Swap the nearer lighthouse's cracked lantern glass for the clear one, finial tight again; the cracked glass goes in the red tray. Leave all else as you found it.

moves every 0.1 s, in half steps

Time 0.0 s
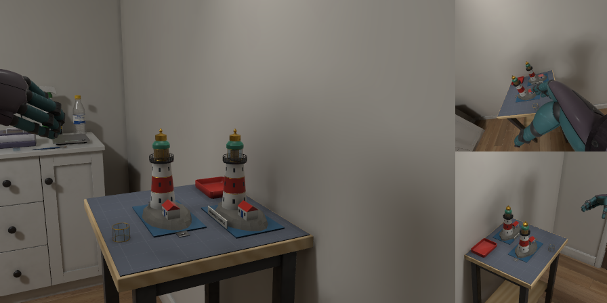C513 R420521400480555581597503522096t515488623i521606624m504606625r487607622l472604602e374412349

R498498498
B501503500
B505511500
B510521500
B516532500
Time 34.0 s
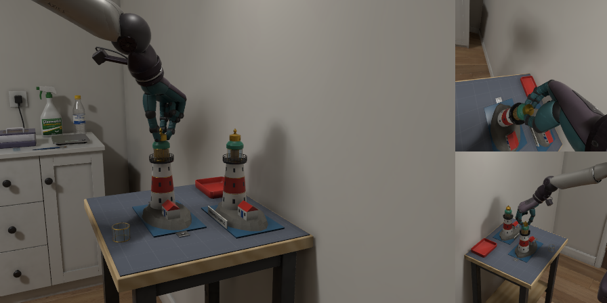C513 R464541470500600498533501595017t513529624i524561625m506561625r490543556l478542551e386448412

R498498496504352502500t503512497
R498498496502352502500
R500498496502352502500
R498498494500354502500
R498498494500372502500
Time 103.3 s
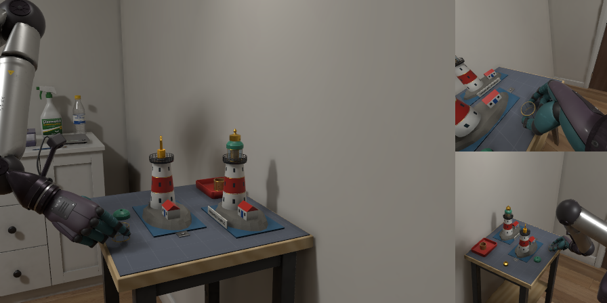C513 R448582434556564553569500427017t515524624i515568625m507544566r490540559l479540553e388481475

R500468498
R502442502500498500500m500501499r500501499l500501499
R504420510500496500500e447412475
R508404520500494500500e429396468
R515392534500490500500e413386456
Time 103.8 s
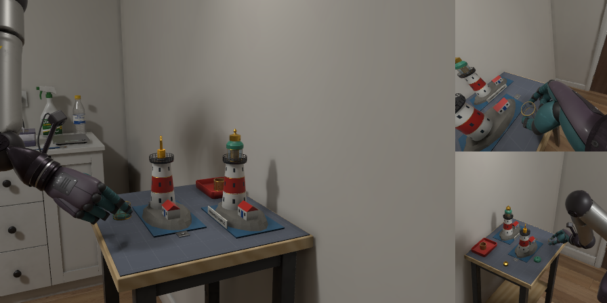C513 R449569436555564554570500429018t515524624i515568625m506545564r490541558l478541552e381468471

R519386542500488500500e403382442
R521380546500484500500e396386428
R523380550500484500500
R525380551500484500500
R529388561500484500500
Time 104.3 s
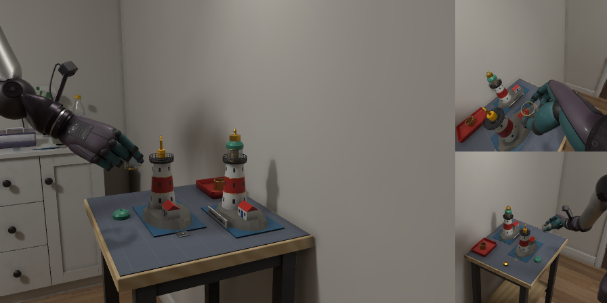C513 R453546446549564559577500436018t515524624i515568625m506545564r490541558l478541552e361446458

R536402573500484500500
R542422587500484500500
R544446597500486500500
R542468591500488500500
R534484575e507512524
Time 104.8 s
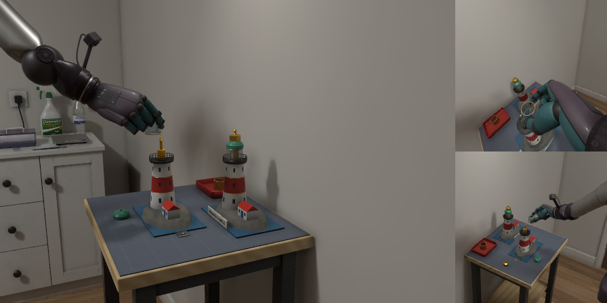C513 R461534464542565563583500444018t515524624i515568625m506545564r490541558l478541552e353440449

R523492552502494500500e509512524
R511496528e504508516
Re502504508
hold
hold
hold
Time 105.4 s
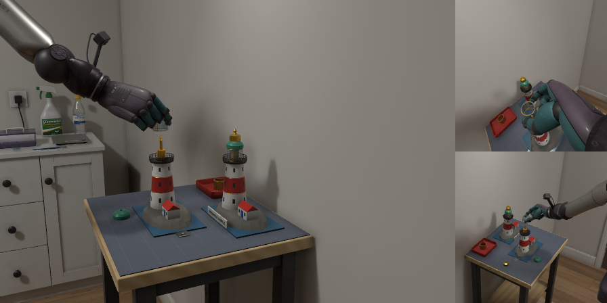C513 R463533469541564565584500446018t515524624i515568625m506545564r490541558l478541552e354441452

R500516496
R500534496
R500554496
R500562496
R498560496
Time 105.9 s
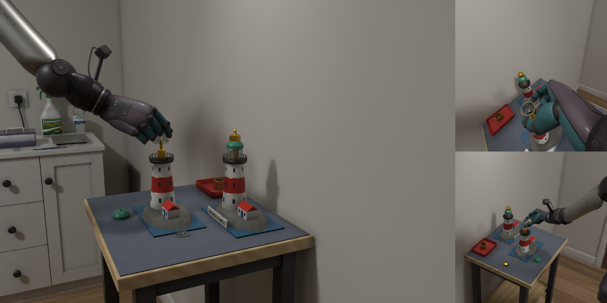C513 R463541469541564565584500446018t515524624i515568625m506545564r490541558l478541552e358445457

R498554496
R498542496
R498530498
R498522498
R498516498
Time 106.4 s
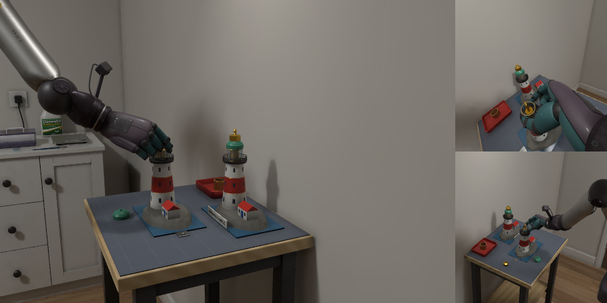C513 R463549469541564565584500446018t515524624i515568625m506545564r490541558l478541552e363450464

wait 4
R500500498t500503500i500497500
Rt499500500i500499500
Rt500498500i500502500
Rt500496500i500504500
Rt500491500i500510500m500499502r500500502l500500502
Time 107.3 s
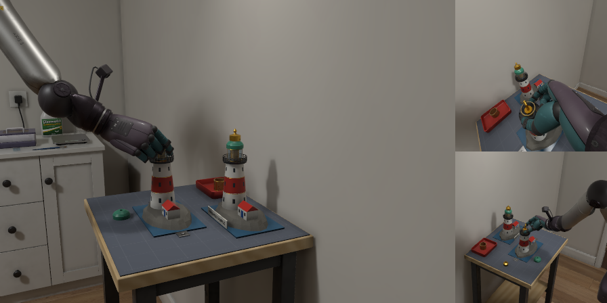C513 R463550469541564565584500446021t516522624i515571625m506545564r490541558l478541552e364452465

Rt500490500i500509500m500499505l500499504
Rt499489500i500510500m500499507r500499506
Rt500497500i500503500m500500506l501498504
Rt500501500m500500505r500499505
Rl501499503
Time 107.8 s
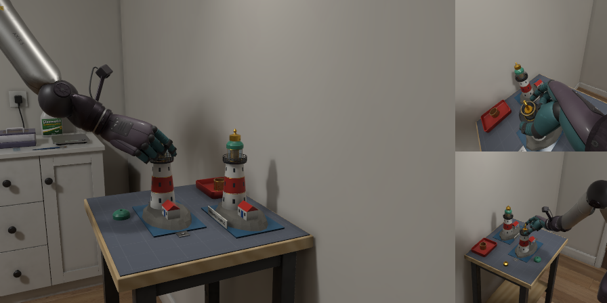C513 R463550469541564565584500446034t515513624i515580625m506544573r490540565l479539558e364452465

R496490494l500500502
R492474486
R486456478
R481440470e459456449
R479436470r500500501e455454445
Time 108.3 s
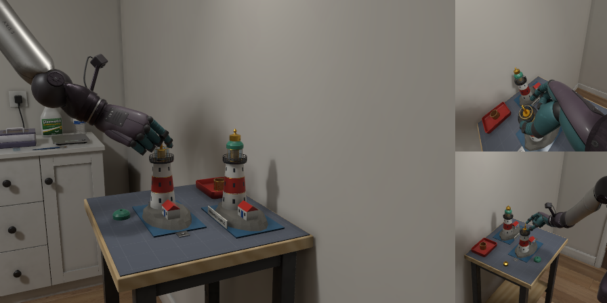C513 R461543466541564565584500446033t515514624i515580625m506543574r490540565l479539559e361447460

R483442474e459460447
R488458480e471470459
R494476486e483484474
Re492492488
hold
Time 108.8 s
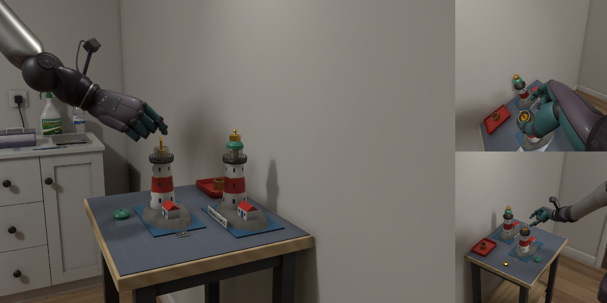C513 R460537463541564565584500446033t515514624i515580625m506543574r490540566l479539559e355442452

hold
R498498498
hold
Rt500497501i500504501
Rt500489501i500512501
Rt500481500i500520499
Rt500478498i500521497
Rt500483498
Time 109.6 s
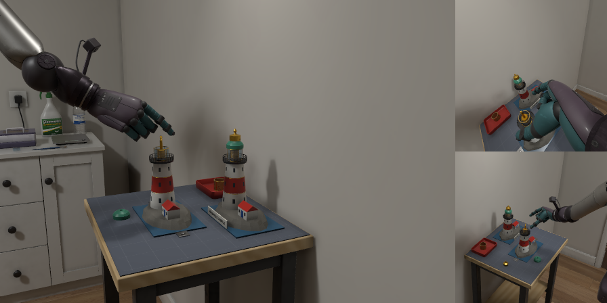C513 R460537463541564565584500446064t515493624i515602624m506543574r490540566l479539559e355442452

hold
Ri500502500
hold
hold
hold
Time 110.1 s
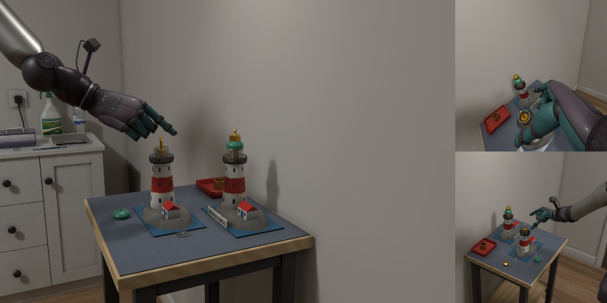C513 R460537463541564565584500446072t515488623i515606624m506543574r490540566l479539559e355442452

R488518496498504502500t500513502i500493502
R476536495494508504500t500517500i500489502
R464558495492512506500t500515498i500489501
R458570493490514506500t500510493i500488496
R456576493490514506500t501511485i500489491
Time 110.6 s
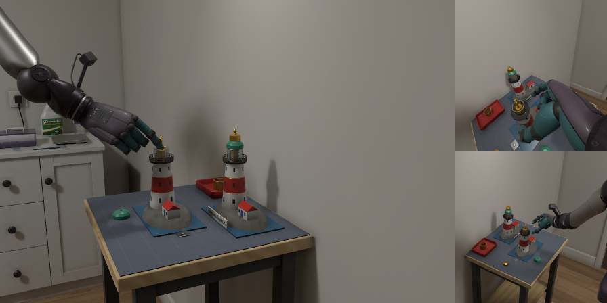C513 R455546462543568559581501441044t515507620i515589624m506543574r490540566l479539559e354445459

R454578491490516508500t501510485i501486482
R454578491490516508500t500506496i500496497r500500499
R452580491490516508500t499503501i500495496m500500497r500500497l500500498
R452580493490516508500t499499500i500501499m500500501r499500500l501500500e480570584
R452580493490516508500t499502497i500496495m500500499r500500499l500500499e478574580
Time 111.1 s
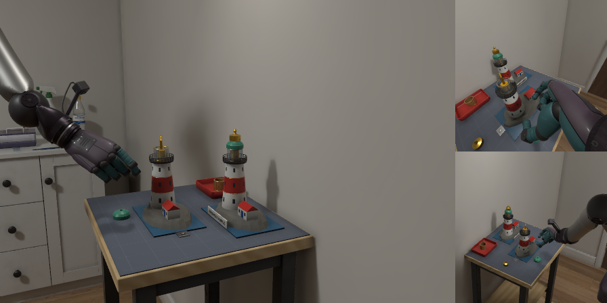C513 R446562461545574550574501432031t516515611i516579612m506543573r490540565l479539559e351456476

R454580491490516508500t500503497i500497498m500500497r500501498l500500498e474576577
R456578491490514508500t500501497i500499496m500500501r500500501l500500501e473576569
R460568493492514508500t500499501i500501500m500500501r500500501l500500501e473570559
R466556495494510506500t500498498i500502497m500500503r500500502
R478536494496508504500t500501499i500499500
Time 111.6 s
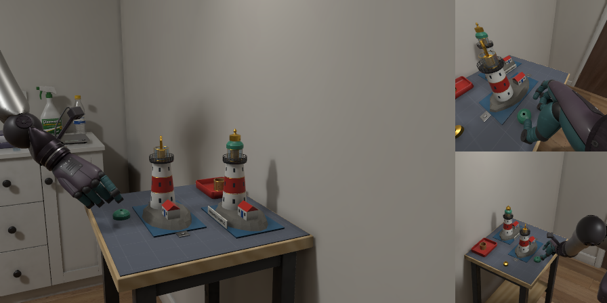C513 R438577460545579541567500426030t515516608i516578609m506543574r490540565l478539559e346470489

Rt501504498i501497499m500500497r500500497l501500498
Rt500501500i500499500m499500500r500500501l501500500
R498500498t500498500i500501499m500500501r500500501
Rl500500502
Rt500498500l500500501
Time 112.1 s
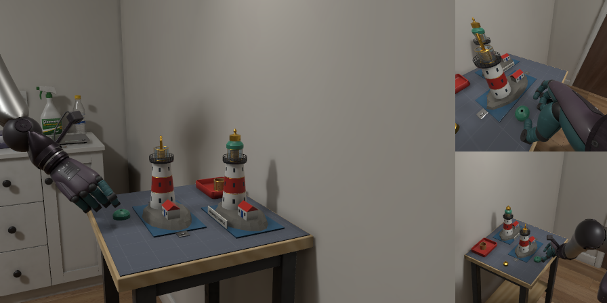C513 R437578459545580540566500425030t516516607i516578608m506543574r490540566l479539560e345473491

hold
hold
R506510504500506500500
R512522510500514500500
R520534518500522500500
R522540522500526500500
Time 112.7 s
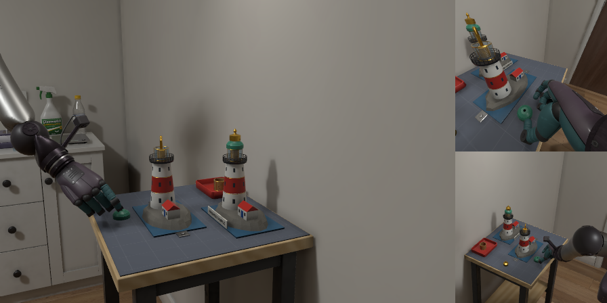C513 R439582461548580536560500420030t516516607i516578608m506543574r490540566l479539560e344478494

R520536518500524500500
R514532514500518500500
R510526506
R506522502
R502514500
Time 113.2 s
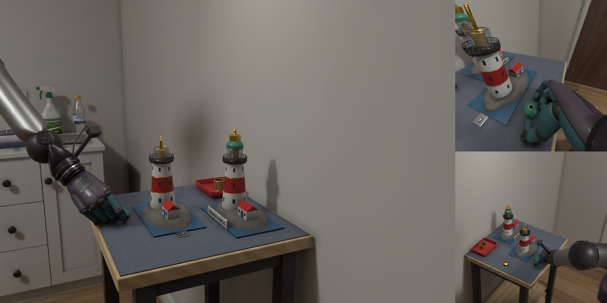C513 R442588463551580531552500415030t516516607i516578608m507543574r490540566l479539560e341489499

hold
hold
Rt501503499i501495500
Rt501504499
R500502500i501495500
Rt500505500i500495500
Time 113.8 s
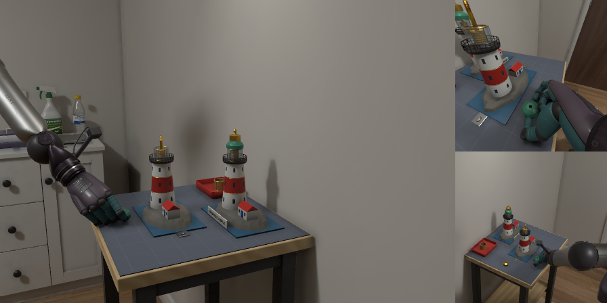C513 R442588463551580531552500415024t516519606i517573608m507543574r490540566l479539559e341490499

Rt500504500i500495500
Ri500495500
Rt500499500i500499499
Rt500501499i501497498m500500498r500500498l500500499
Rt500504498i501495497m500500497r500500497l500500497
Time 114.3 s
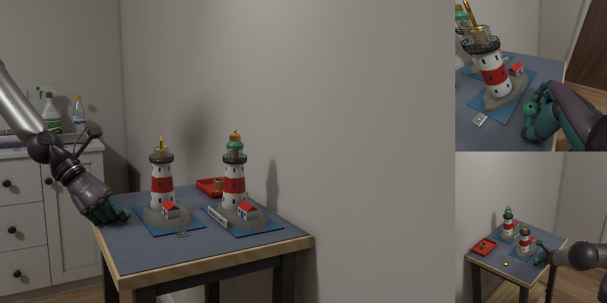C513 R442588463551580531552500415022t516520607i517570608m507543574r490540566l479539559e341490499

Rt500505499m500500497
Rt500506499i501493499m500500497r500500497
Rm500500497r500500497l501501498
Ri501493498m500500497l501501498
Rm500500497r500500497l501501498
Rm500500497r500500497l500500498
